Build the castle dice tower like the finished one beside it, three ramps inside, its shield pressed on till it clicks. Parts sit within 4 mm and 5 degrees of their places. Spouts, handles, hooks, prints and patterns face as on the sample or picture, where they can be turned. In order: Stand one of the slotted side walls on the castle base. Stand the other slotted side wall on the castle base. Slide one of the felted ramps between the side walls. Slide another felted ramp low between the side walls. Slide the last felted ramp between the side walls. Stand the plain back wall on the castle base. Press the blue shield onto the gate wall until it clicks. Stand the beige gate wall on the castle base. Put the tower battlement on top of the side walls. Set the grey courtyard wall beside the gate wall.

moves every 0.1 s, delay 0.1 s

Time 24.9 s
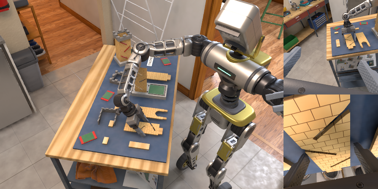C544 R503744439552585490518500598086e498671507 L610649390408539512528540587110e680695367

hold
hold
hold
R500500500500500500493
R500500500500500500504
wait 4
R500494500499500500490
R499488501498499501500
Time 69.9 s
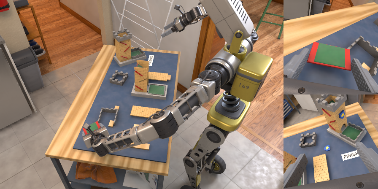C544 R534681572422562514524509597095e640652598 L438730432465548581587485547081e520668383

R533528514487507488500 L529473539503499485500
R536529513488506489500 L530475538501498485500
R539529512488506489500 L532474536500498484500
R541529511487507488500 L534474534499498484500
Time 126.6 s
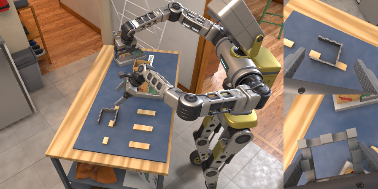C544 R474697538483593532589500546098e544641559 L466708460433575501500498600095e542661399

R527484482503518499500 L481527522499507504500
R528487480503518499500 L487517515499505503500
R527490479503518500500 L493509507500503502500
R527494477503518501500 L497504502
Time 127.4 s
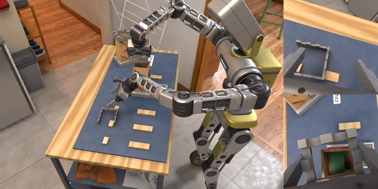C544 R497687520503589545600499493098e544632548 L457721470430571508512500599095e540670410

R505506493501507500500
hold
R500502500
R500500500
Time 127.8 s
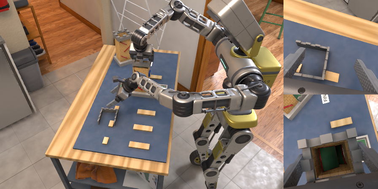C544 R501690516508588546598500482098e543633545 L457721470430571508512500599095e540669410

R500500500
hold
R499503500
R498506500
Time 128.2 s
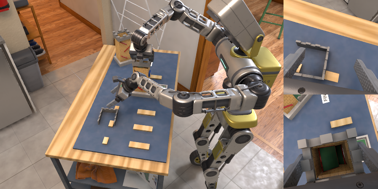C544 R501690516508588546598500482098e543633545 L457721470430571508512500599095e540669410

R498508500
R498508500
R499507500
R500507500
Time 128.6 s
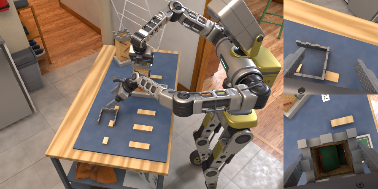C544 R500693516508588546598500482098e542635545 L457721470430571508512500599095e540669410

R500508500
R499508500
hold
R500501500
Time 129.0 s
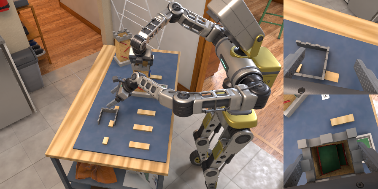C544 R500697516508588546598500482098e541636545 L457721470430571508512500599095e540669410

hold
hold
R500500500500500500512
hold
hold
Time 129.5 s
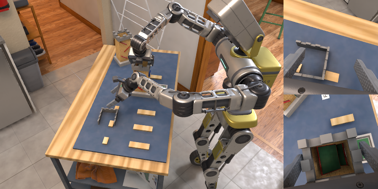C544 R500697516508588546598500482110e541636545 L457721470430571508512500599095e540669410

hold
R500499500 L500502500500500500460
R500494499 L501511498500500500460
R499488498 L501520497500500500460
R499485497500499500500 L500524497500500500475
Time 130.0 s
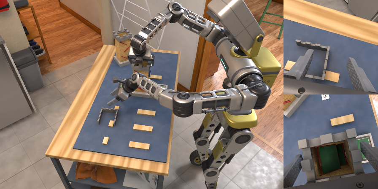C544 R500696516508588546598500482110e541636545 L457723470430571508512500599055e540670410

R498483497500497501500e504489496 L500521498
R496485499502493503500 L501513499
R495487500503489505500
R494488501504486506500
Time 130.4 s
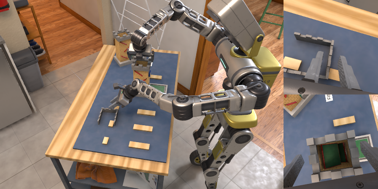C544 R499689515504588547599502487110e543632544 L457731469430571508512500599030e541675411

R494488502504484507500
R494489502504484506500
R495488502505484506500
R496488502505483505500
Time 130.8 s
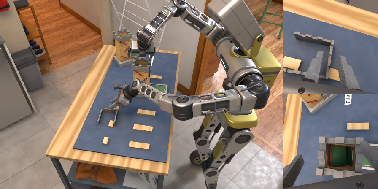C544 R496683516482584552598513514110e546627547 L457731469430571508512500599030e541675411

R497487501505483504500
R497488501505484504500e510490508
R498487500505484503500e511490509
R499486500504483502500e510492511
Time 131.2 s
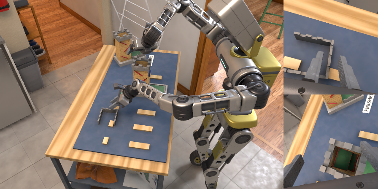C544 R495678516465578551591517537110e549624550 L457731469430571508512500599030e540675411

R499486499504482501500
R500486499504483500500
R500485498503483499500
R500484498503483498500
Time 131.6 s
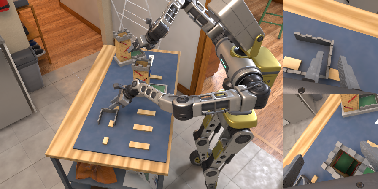C544 R494672516450575545578515561110e554621555 L457731469430571508512500599030e541675411

R500483497502483498500
R500483497502485499500
R500486497501487499500
R499490497501491499500
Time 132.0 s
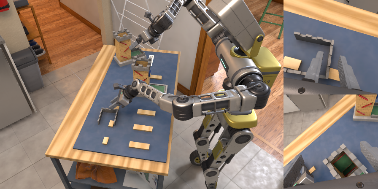C544 R494664515442574534560511579110e558620561 L457731469430571508512500599030e541675411

R499495499501496500500
R499498499
hold
R500500500
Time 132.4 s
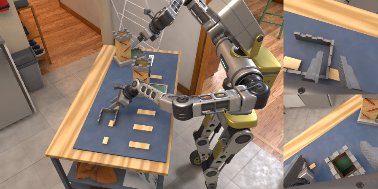C544 R494661514440574529553510584110e559620563 L457731469430571508512500599030e541675411

hold
L499501500
L498507500
L496513501500499500500
L494518502
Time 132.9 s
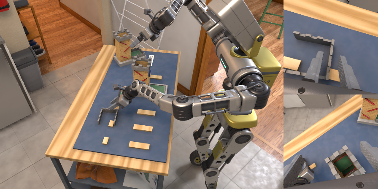C544 R494661514440574530553510584110e559620563 L456733469430571508511500599030e541676411

L493520502
R500500500500499500500 L494518501
L496512501
L498506500
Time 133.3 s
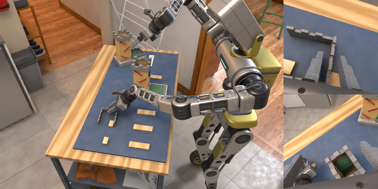C544 R494661514440574529553510584110e559620563 L454742470430571508511500599030e541682417

hold
hold
L500500500500500500470
hold
hold
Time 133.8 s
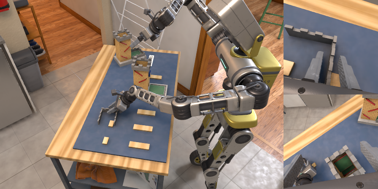C544 R494661514440574529553510584110e559620563 L453742470430571508511500599030e541682417

hold
hold
hold
L501494500500501499500
L503487500500502499500
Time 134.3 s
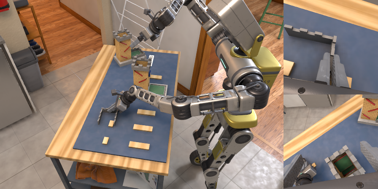C544 R494661514440574529553510584110e559620563 L454741470430571508511500599005e541681417

L512483499500506498500
L524482500500511496500
L534484500500515495500e502480463
Re502497499 L541487502500517495500e505482463
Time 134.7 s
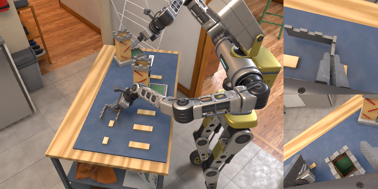C544 R494661514440574529553510584110e559620563 L461734470434573516523499597005e541677409

L544491504500518495500
L545493507500518495500
L545494509500518496500
L544494509500519497500
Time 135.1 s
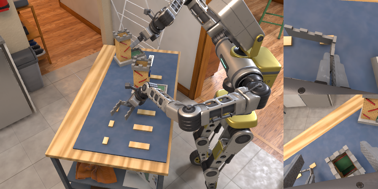C544 R494661514440574529553510584110e559620563 L480730472446577532548497588005e544671394

L544494509500519497500e507491482
L543495510501518497500e506492486
L542496512501518498500e505493489
L541496513501519499500
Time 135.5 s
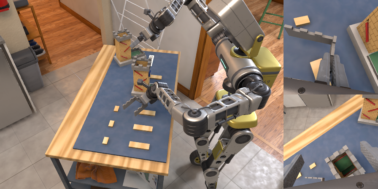C544 R494661514440574529553510584110e559620563 L499728476459579546570494571005e547668386

L540497513501519499500
L539497514501518499500
L537498515501518499500
L535499517501518500500
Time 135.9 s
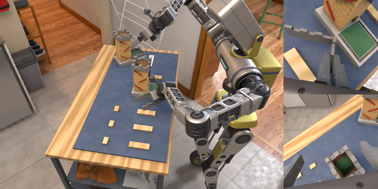C544 R494661514440574529553510584110e559620563 L517726482475579557587493549005e548667382

L533500518502518501500e497500506
L531500519502518501500e496500507
L528501521503518501500e495503510
L525503523503518501500e493505515
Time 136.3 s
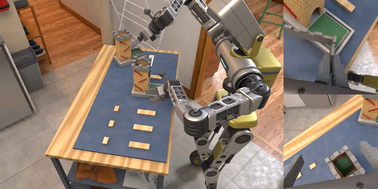C544 R494661514440574529553510584110e559620563 L531726490491577564597493522005e547667385

L518504523503517502500
L511505525504517503500
L502507527504516503500
L495511526504514503500
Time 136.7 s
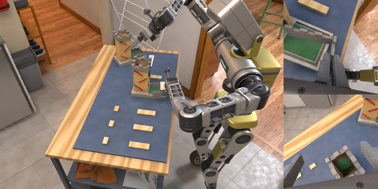C544 R494661514440574529553510584110e559620563 L538728501506573568600496496005e544670392

L492511518503510503500
L492510510502506502500
L495506504501503502500
hold
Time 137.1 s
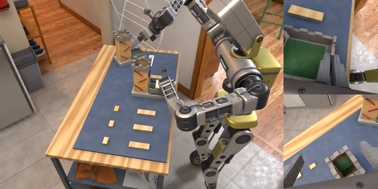C544 R494661514440574529553510584110e559620563 L535733508513571570598499482005e543679400

hold
hold
L498503500
L496506500
L497507501
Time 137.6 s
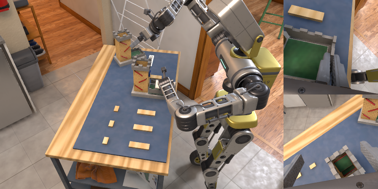C544 R494661514440574529553510584110e559620563 L535733508513571570598500482005e543680400

L498507501
L499508500
L499507499
L498505499
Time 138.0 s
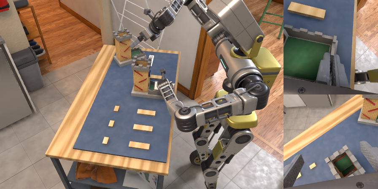C544 R494661514440574529553510584110e559620563 L534737508513571570598500482005e543682401

hold
hold
L499502499500500499514
hold
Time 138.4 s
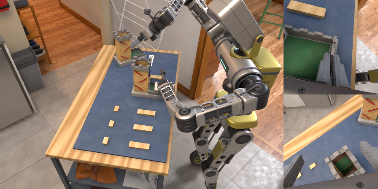C544 R494661514440574529553510584110e559620563 L534737508513570570598500482005e543682401

L499500500500500500500
hold
L500496499
L500491497
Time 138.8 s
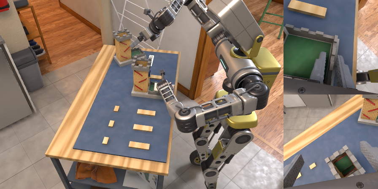C544 R494661514440574529553510584110e559620563 L534738508513570570598500482019e543683401

L500484496
L501480495
L508474497500500500540
L517466500
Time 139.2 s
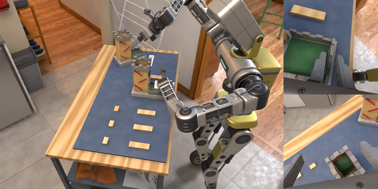C544 R494661514440574529553510584110e559620563 L534731506513570570598500482019e543679399

L523458502499500500500e498467497
Re499495501 L525454504e498463500
L524454504
L521457503
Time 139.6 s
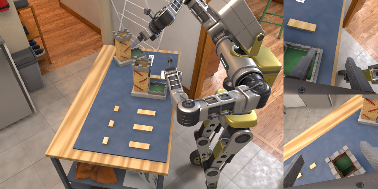C544 R494661514440574529553510584110e559619563 L544711507512571569598500482059e542662397

L515463501
L511476500
L506487500
hold
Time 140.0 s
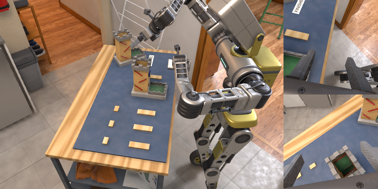C544 R494661514440574529553510584110e559619563 L551698507513571569598500482059e543655397

R500500500 L500499500
hold
hold
hold
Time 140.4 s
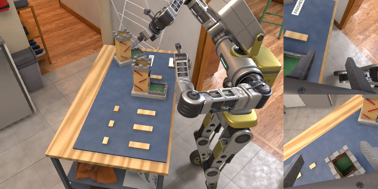C544 R494661514440574529553510584110e559619563 L551697507513571569598500482059e543655397

hold
hold
hold
hold
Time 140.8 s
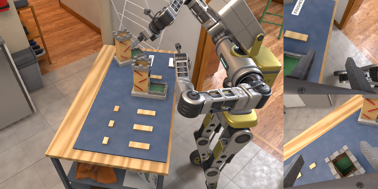C544 R494661514440574529553510584110e559619563 L551697507513571569598500482059e543655397

hold
hold
hold
hold
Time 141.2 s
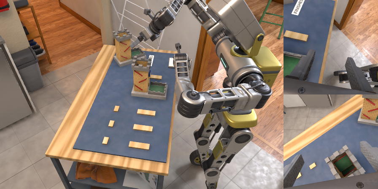C544 R494661514440574529553510584110e559619563 L551697507513571569598500482059e543655397

done
